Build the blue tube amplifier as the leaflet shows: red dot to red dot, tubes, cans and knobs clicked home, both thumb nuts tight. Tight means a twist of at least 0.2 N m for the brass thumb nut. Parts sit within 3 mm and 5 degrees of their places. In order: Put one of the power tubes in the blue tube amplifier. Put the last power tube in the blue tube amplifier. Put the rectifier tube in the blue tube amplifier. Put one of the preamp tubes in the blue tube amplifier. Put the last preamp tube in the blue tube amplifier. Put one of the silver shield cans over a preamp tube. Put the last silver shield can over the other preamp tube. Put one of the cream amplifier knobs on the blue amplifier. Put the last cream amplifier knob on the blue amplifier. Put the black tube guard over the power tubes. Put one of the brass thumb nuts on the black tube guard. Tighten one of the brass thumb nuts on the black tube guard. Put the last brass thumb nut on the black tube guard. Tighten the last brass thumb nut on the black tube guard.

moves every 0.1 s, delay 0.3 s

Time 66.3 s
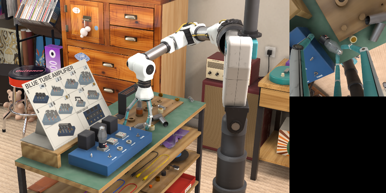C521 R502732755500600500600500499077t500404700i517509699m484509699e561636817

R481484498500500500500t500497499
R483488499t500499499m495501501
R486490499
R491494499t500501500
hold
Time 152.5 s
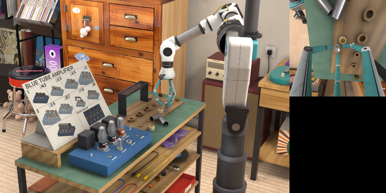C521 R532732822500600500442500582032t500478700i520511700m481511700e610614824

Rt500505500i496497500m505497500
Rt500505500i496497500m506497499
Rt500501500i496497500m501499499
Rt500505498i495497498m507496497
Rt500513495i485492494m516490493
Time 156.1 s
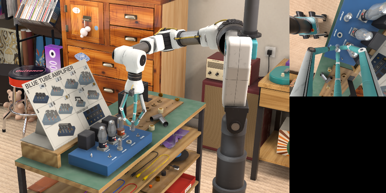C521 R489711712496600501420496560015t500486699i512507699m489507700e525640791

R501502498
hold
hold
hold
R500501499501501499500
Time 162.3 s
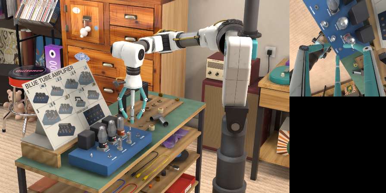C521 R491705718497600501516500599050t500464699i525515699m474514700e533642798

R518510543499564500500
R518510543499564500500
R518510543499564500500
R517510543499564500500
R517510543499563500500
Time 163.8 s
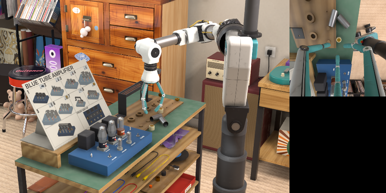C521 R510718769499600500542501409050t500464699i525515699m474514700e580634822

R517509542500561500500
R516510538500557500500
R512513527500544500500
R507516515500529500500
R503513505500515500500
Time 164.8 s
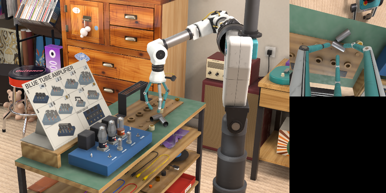C521 R519727794500600500424500435050t500464699i525515699m474514700e596623825

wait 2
R500511498
R500523498
R500531498
R500530499
R501521499
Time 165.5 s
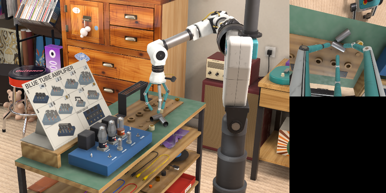C521 R519729794500600500424500435050t500464699i525515699m474514700e596624825

hold
hold
hold
hold
Rt500505500i497498501m505498500
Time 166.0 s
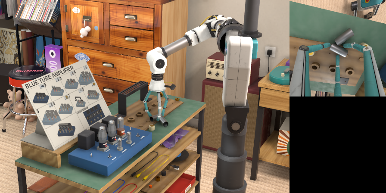C521 R519739794500600500424500435050t500464699i525515699m474514700e594629825

hold
Rt500505500i497498501m505498500
Rt500505500i496497500m505497500
Ri495497500m504497500
Rt500503500i495497500m504497500
Rt500503500i495497499m505497499
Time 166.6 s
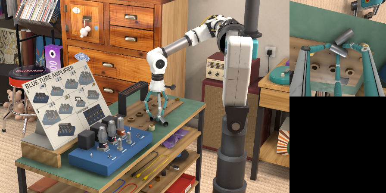C521 R519739794500600500424500435040t500469699i522513700m480512700e594629825

Rt500505500i493496499m506497499
Ri492496498m507496498
Rm508496498
Rt500505499i492497498
Rm508497498
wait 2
R500489498500499500500
R502479500500497500500
R513473507500493500500
R528476516501489500500
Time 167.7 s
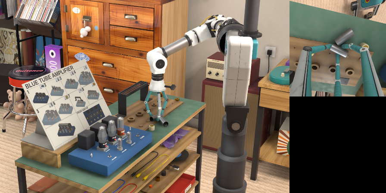C521 R519738794500600500424500435034t500473700i519511701m482510700e594628825

R543486525500487500500
R553499532500486500500
R552510532500487499500
R545518528500488499500
R529522518500491500500
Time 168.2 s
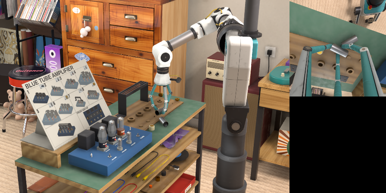C521 R530731801500600500434500425034t500473700i519511701m482510700e604615825

R516522509500494500500
R507516502
R502508500501498500500
hold
R501500498
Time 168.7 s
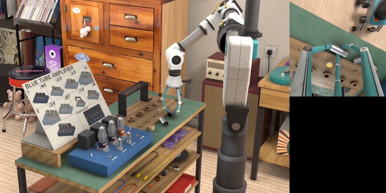C521 R541739808500600500443500418034t500473700i519511701m482510700e608610825

hold
hold
Rt500495500i505503500m496503500
Rm496502500
Rt500495500m497502499
Rt500495500i503502500m496502500
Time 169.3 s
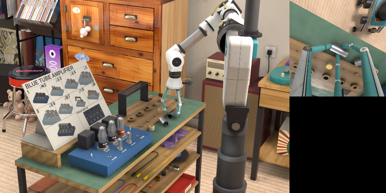C521 R541740809500600501444501417034t500473700i519511701m482511700e608610825

Rt500495500m496502500
Rt500497500i501500499
hold
hold
hold
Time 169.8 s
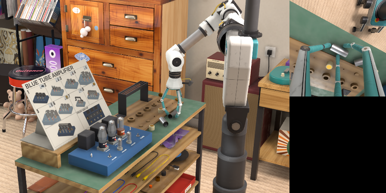C521 R541740809500600501444501417049t500465700i525515701m476514700e608610825

Rt500506500m493504501
hold
Rt500506500m494504501
Rm495503500
Rm494503500
hold
Rm493503501
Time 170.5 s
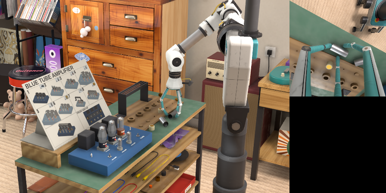C521 R541740809500600501444501417049t500471700i525514700m470518701e607610825

Rm492503501
Rm492503501
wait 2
R500489499m492502501
R500479499500499500500e509492498
R500472499500492500500m493502500
R501472498500483500500m497503499
R501474498500470500500
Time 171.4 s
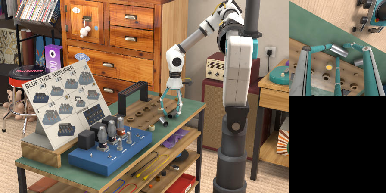C521 R541739809500600501444501417054t500471700i525514700m462520702e608609824

R501477499500458500500m498503499
R501480499499450500500m497503499
R502483499499447500500m497503499
R503489501500448500500m497502499
R504497502500453500500
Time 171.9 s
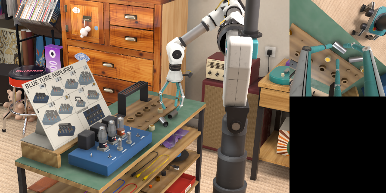C521 R541729809500600501475501403058t500471700i525514700m457524701e612604823

R503505502500464500500
R502511501500477500500
R501510499
hold
hold
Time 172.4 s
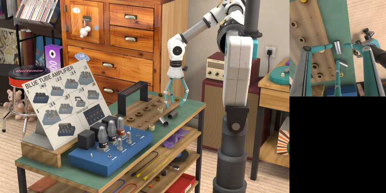C521 R542727809500600500534500406061t500471700i525514700m454527700e613602823

hold
hold
R500507497500497500500
R498516496500494500500
R498523496500493500500
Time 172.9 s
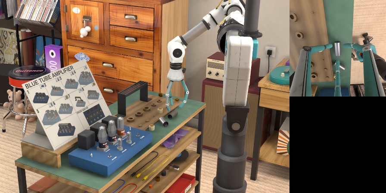C521 R542729810500600500543500410061t500471700i525514700m454527700e612603823

R498525497
R499523498
R500520498
R501513498
hold
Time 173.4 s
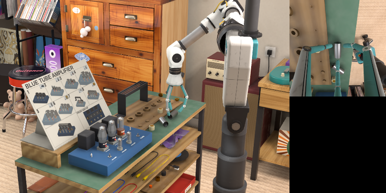C521 R541737809500600500549500413061t500471700i525514700m454527700e610607824

R501502498
hold
hold
hold
Rt500506500i495497500
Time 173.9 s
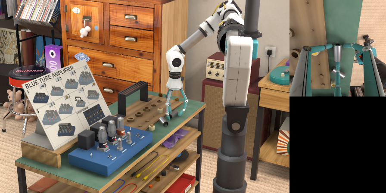C521 R541741809500600500549500413061t500471700i525514700m454527700e608611825

hold
Ri495497500
hold
hold
hold
Rt500502499i498500499
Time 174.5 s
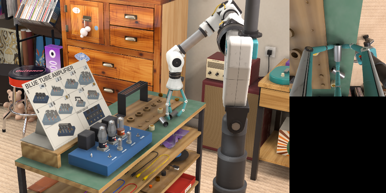C521 R541741809500600500549500413054t500477700i520511700m454527700e608611825

hold
Rt500503499i498499499
Ri498498499
Ri499497500
Rt500501500i499496500
Ri499495500
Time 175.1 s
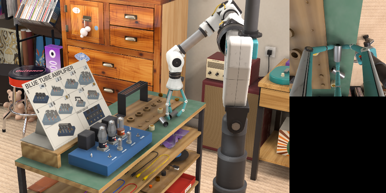C521 R541741809500600500549500413052t500479699i519512699m454527700e608611825

Rt500500501i499495500
Ri499500500
R500496498
R500494498501499500500t500501499
R499490497
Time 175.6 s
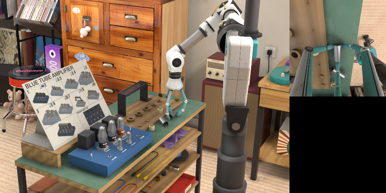C521 R541741809500600500549500413053t500477700i520510700m454527700e608611825

R498488496i500499499
R497485494500500500500
R496484492
R495483489
R494484487
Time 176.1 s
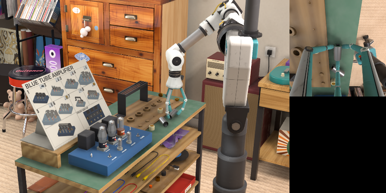C521 R541739808500600500550500413053t500477699i520511700m454527700e608610825

R494486487
R494489487
R494492487
R494494487
R493495486
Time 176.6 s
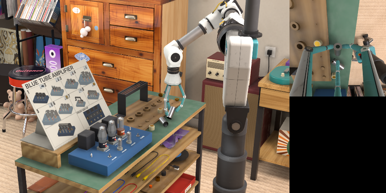C521 R538733804500600500549500413053t500477699i520511699m454527700e608609824

R493496486
R493497486
R494498487
R495499488
R495499490
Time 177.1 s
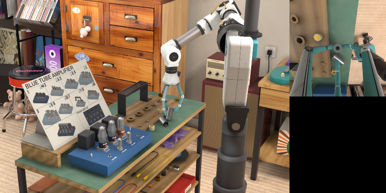C521 R535731799500600500549500413053t500478699i520511699m454527700e606612825

R497499493
hold
hold
hold
hold
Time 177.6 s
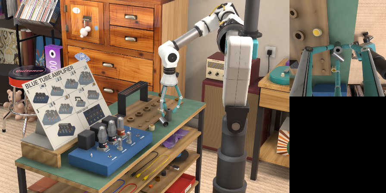C521 R533731796500600500549500413053t500478699i520511699m454527700e605614825

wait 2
Rt500496500i503503500m511494500
hold
Rt500496500m511494500
Rm509495500
Rm509495500
Rm509495500
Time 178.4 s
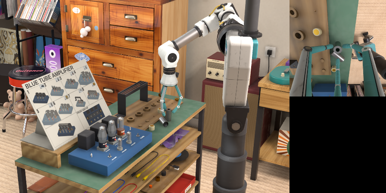C521 R533731796500600500549500413050t500474699i522513699m464521700e605614825

Rm508495500
Rm505497500
hold
hold
R502498500
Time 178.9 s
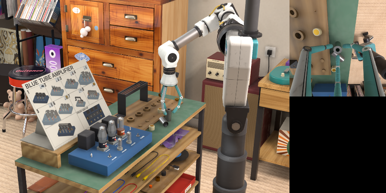C521 R533731796500600500549500413042t500473699i523514699m476514700e605614825

R502497501t500505499i494496499m507496498
R502497501t500502500i499499500m501499500
Rt500507499i492495498m509495498
Rt500498501i502501501m497501501
hold
Rm495503501
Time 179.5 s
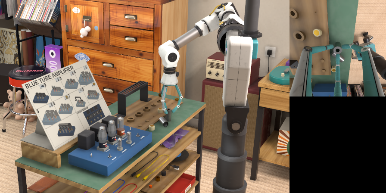C521 R534731796500600500549500413033t500477699i519511699m481511699e605613825

Rt500499500i502501500
Rt500503500i497498500m503499500
Rt500506500i495497500m504498500
hold
Rt500506500i496497500m504497500
Rt500506500i495497500m504498500
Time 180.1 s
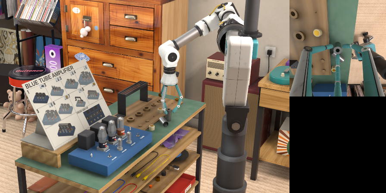C521 R534731797500600500549500413034t500476700i520511700m480512699e605613825

Rt500501500i499500500m504498500
Rt500505498i494496497m505497498
R501499499t500513495i484490493m515491494
Rt500521492i475485489m524486490
Rt500521492i474484489m526485489
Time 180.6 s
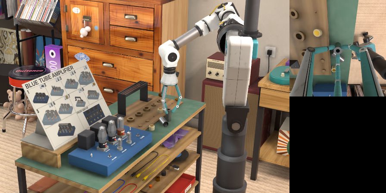C521 R534731797500600500549500413026t500481700i517510700m483510700e605613825

hold
Ri474483488
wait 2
R501487498
R499476496500501500500
R491468481500502500500
